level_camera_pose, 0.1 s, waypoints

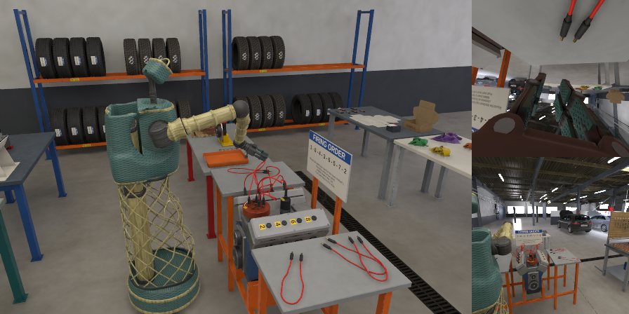R 216 978 2471, 87 48 -10, 20 -16 97, 28. Base. Camera 1128, 0 37 93, 100 1 0
R554744868587548490520484597028 B500500500

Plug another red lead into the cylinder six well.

R555750872587547488518491598028
